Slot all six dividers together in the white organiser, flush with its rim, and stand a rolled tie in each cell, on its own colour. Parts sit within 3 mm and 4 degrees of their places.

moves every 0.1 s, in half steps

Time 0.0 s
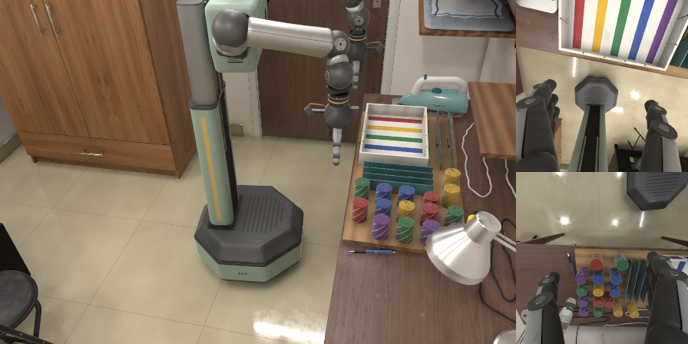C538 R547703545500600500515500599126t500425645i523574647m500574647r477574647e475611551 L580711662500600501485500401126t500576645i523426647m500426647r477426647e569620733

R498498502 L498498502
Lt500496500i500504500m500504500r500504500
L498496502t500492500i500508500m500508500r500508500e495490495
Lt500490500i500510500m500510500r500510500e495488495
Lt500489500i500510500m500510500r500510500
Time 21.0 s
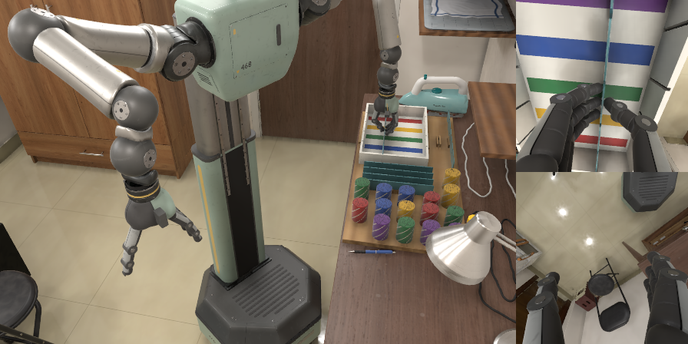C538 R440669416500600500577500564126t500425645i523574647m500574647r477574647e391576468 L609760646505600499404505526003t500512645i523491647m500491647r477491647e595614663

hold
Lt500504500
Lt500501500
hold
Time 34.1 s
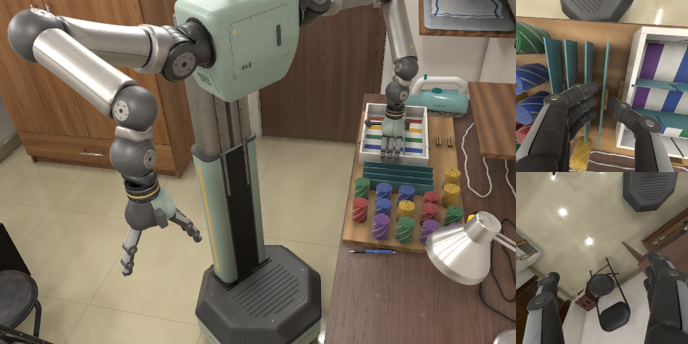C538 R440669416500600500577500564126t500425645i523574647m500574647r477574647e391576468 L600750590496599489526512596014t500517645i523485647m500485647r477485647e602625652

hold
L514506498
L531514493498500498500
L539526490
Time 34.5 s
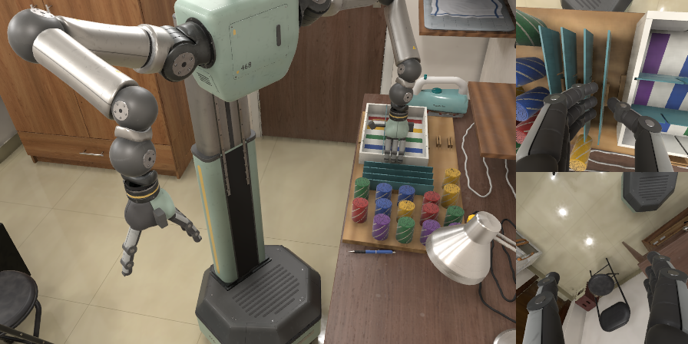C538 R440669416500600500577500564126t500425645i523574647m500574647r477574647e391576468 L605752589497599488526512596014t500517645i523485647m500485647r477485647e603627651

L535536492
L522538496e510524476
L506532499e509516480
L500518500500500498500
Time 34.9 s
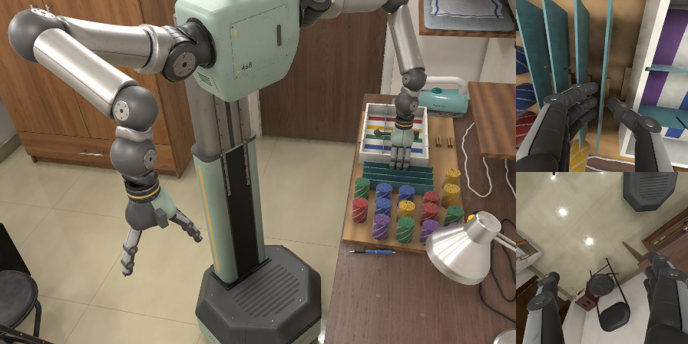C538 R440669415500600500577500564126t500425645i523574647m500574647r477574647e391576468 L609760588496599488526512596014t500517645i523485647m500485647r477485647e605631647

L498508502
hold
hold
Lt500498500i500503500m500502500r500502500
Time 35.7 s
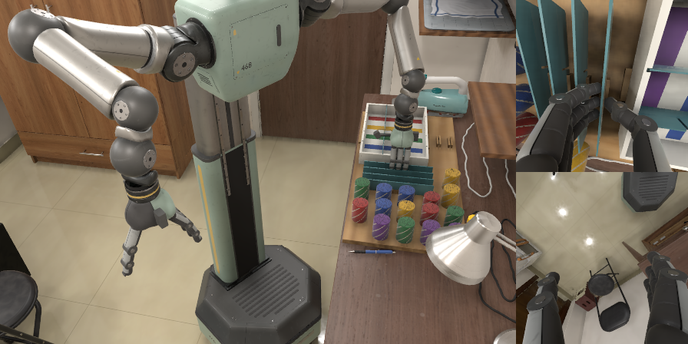C538 R440669416500600500577500564126t500425645i523574647m500574647r477574647e391576468 L609761588497599488526512596003t500512645i523491647m500491647r477491647e605632646

Lt500495500i500505500m500506500r500506500
L498496502t500497500
L498482502t500490495i500505497m500505497r500505497
L498462502t500481490i500510495m500509495r500509495
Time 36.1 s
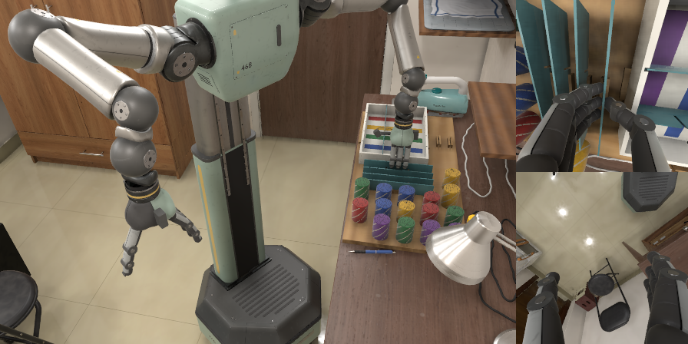C538 R440669416500600500577500564126t500425645i523574647m500574647r477574647e391576468 L608758588497599488526512596000t500511645i523494647m500494647r477494647e605631647

L502436512t500474484i500513493m500513493r500513493
L505422530
L510444559i500514493m500514493r500514493
L516472585t500476486
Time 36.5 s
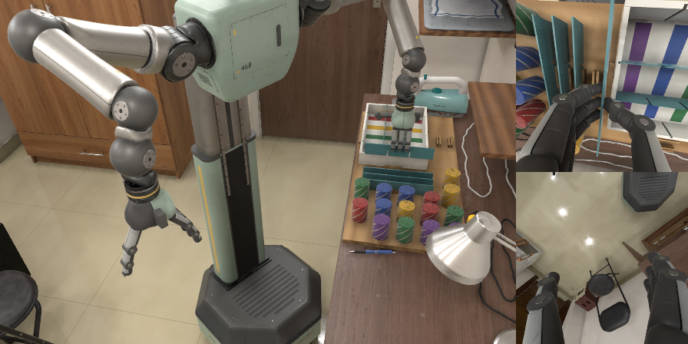C538 R440669416500600500577500564126t500425645i523574647m500574647r477574647e391576468 L610745597497599488526512596000t500509644i523494647m500494647r477494647e600621655

L518490600
L519498602
L521500602
L520498600
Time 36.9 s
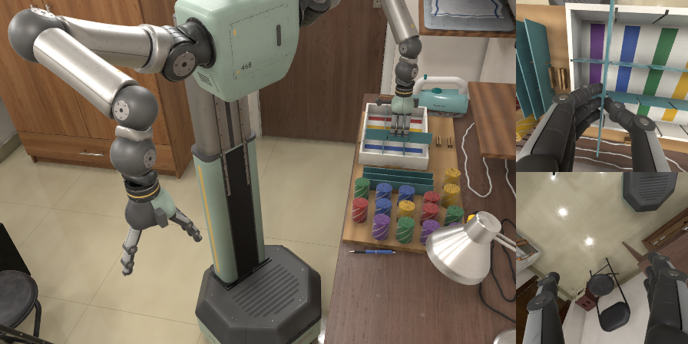C538 R440669416500600500577500564126t500425645i523574647m500574647r477574647e391576468 L615745619497599488526512596000t500509644i523494647m500494647r477494646e594611663

L518498600
L518498600
L517500603
L518500600
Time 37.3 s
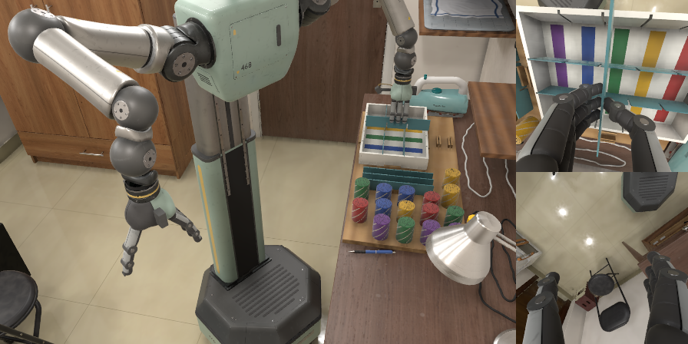C538 R440669416500600500577500564126t500425645i523574647m500574647r477574647e391576468 L619745641497599488526512596000t500509644i523494647m500494647r477494646e591606666

L518498598e491494508
L518498594500500500500e493502507
L514498573
L508498551
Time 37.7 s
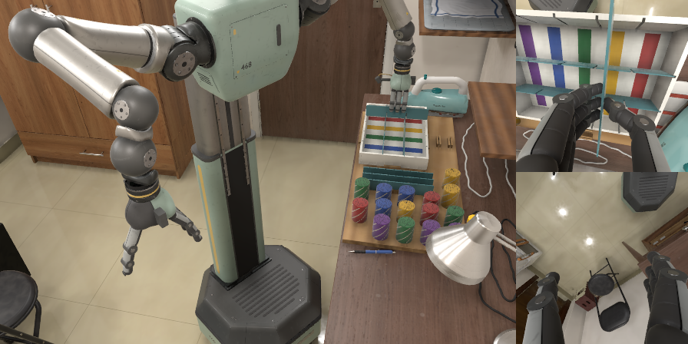C538 R440668416500600500577500564126t500425645i523574647m500574647r477574647e391576468 L623745659497599488526513596000t500509644i523494647m500494647r477494646e589605667

L502498526
hold
hold
hold
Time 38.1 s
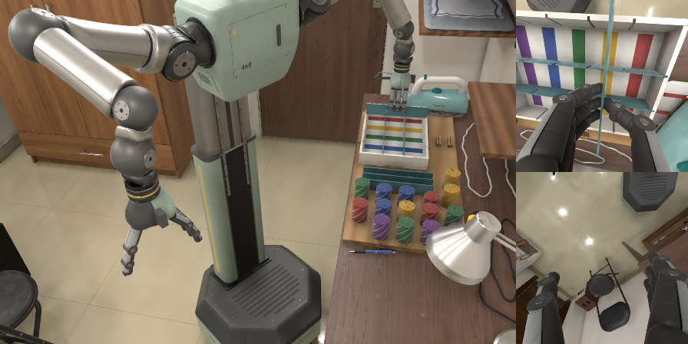C538 R440669416500600500577500564126t500425645i523574647m500574647r477574647e391576468 L623745661497599488526512596000t500509644i523494647m500494647r477494646e589605667

hold
hold
L498498498
hold
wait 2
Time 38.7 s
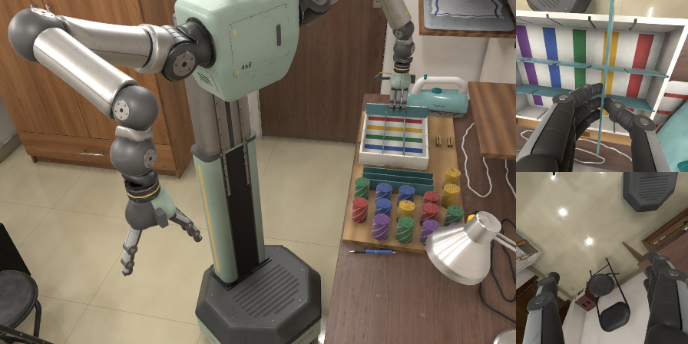C538 R440669416500600500577500564126t500425645i523574647m500574647r477574647e391576468 L623745660497599488526512596000t500509644i523494647m500494647r477494646e589605667

L503500520
L508502537498500500500
L508508539
L507516533
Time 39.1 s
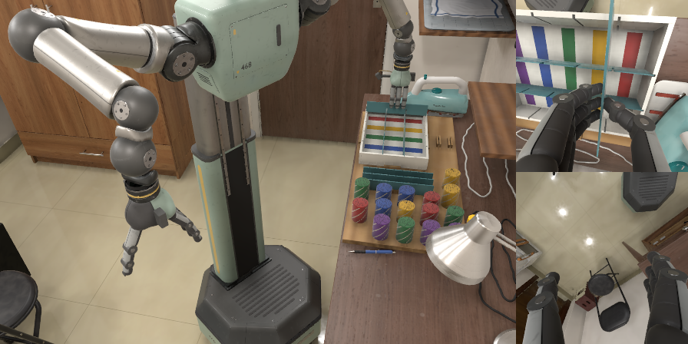C538 R440669416500600500577500564126t500425645i523574647m500574647r477574647e391576468 L625746667496599487525513596000t500509644i523494647m500494647r477494646e590606667

L503518518
L499516506500500498500
L496510501
hold
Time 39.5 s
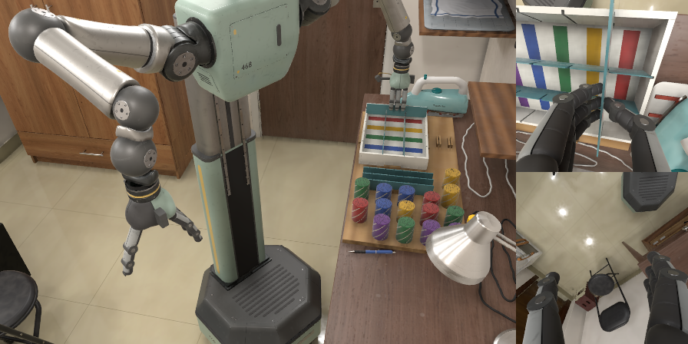C538 R440669416500600500577500564126t500425645i523574647m500574647r477574647e391576468 L625749668497599487526513596000t500509644i523494647m500494647r477494646e591609666

hold
L498508500508500499500t500478488i500513494m500513494r500513494
L498518498513500496500t500480489i500512494m500512494r500512494
L498524498512500496500t500481490i500511495m500511495r500511495
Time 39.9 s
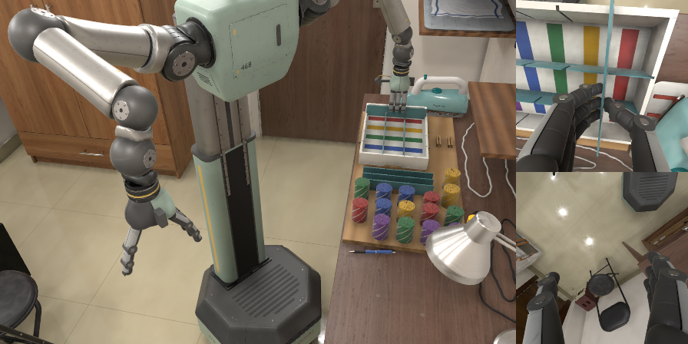C538 R440669416500600500577500564126t500425645i523574647m500574647r477574647e391576468 L625752668499600493526507596000t500509644i523494647m500494647r477494646e592610665

L498530500t500482491m500510495r500510495
L498532502504500499500t500483492i500510496m500510496r500510496
L496532503t500484492r500510496
L496532503i500509496m500509496r500509496
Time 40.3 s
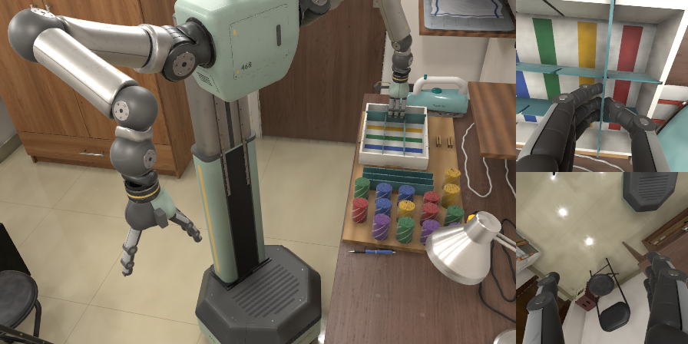C538 R440669416500600500577500564126t500425645i523574647m500574647r477574647e391576468 L625758668499600495526505596000t500509645i523494647m500494647r477494647e595615663

L498528502t500484492
L496516501
hold
hold
hold
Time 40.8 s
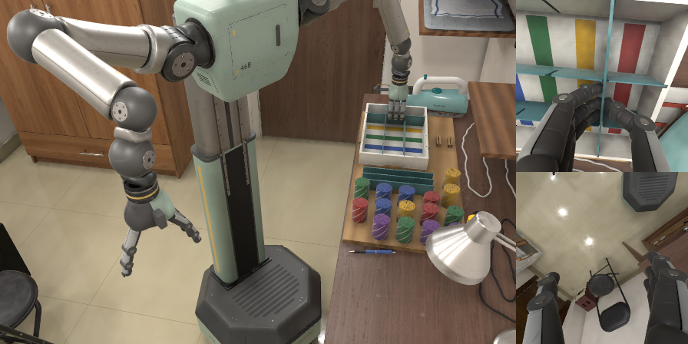C538 R440669415500600500577500564126t500425645i523574647m500574647r477574647e391576468 L625760668499600496526504597000t500509644i523494646m500494646r477494646e596618661

L498504500
L498502500t500488494i500507497m500506497r500506497
L498502502t500496498i500502499m500502499r500502499
Lt500501500i500499500m500499500r500499500
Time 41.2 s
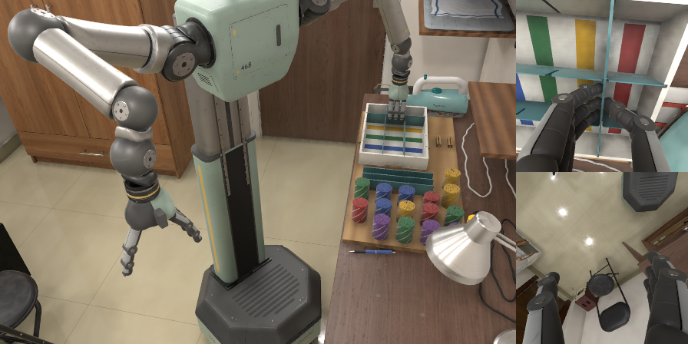C538 R440669416500600500577500564126t500425645i523574647m500574647r477574647e391576468 L625760668499600495526505597000t500510644i523494647m500494646r477494646e596617662

hold
Lt500501500i500499500r500499500
L498500500m500499500
Lt500503500i500497500m500497500r500497500
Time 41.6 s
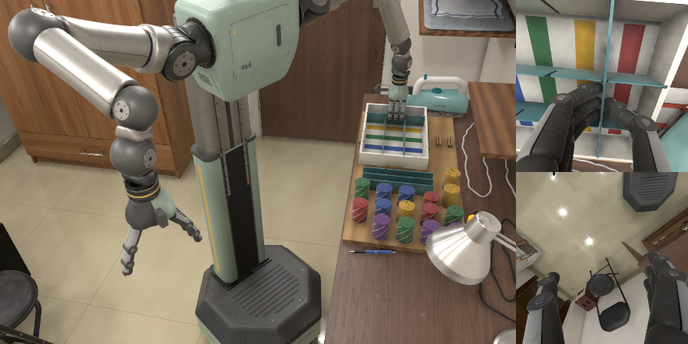C538 R440669416500600500577500564126t500425645i523574647m500574647r477574647e391576468 L625760668499600495526505596002t500512645i523492647m500492647r477492647e596618661

Lt500507500i500493500m500492500r500493500
Lt500508500m500493500
Lt500504500m500495500
Lt500501500
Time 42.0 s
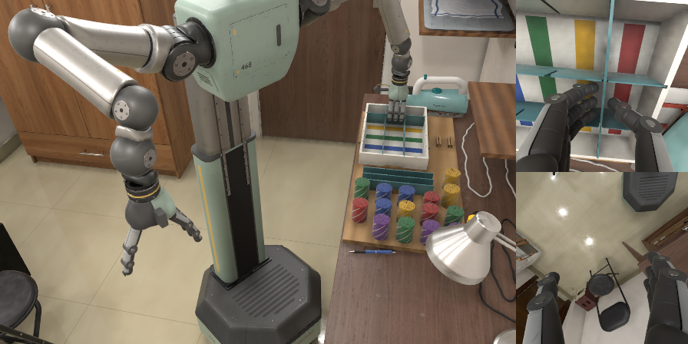C538 R440669416500600500577500564126t500425645i523574647m500574647r477574647e391576468 L625760668499600495526505596015t500518645i523485647m500485647r477485647e596618661

Lt500499500
L498496500
L498478500
L497460494
L485458458
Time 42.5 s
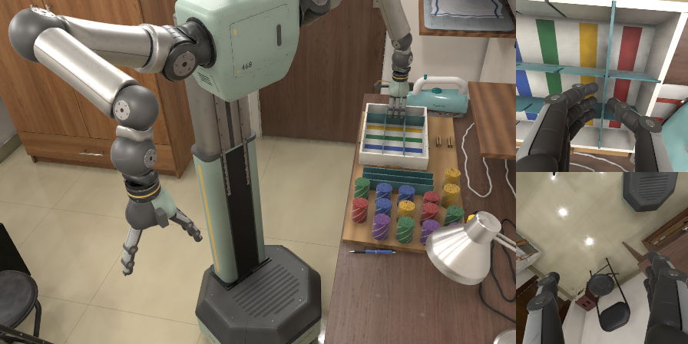C538 R440668416500600500577500564126t500425645i523574647m500574647r477574647e391576468 L625755667499600496526504597014t500517645i523485647m500485647r477485647e594614663

L473470419498500500500
L467482398
L466490394496500503500
L466494392
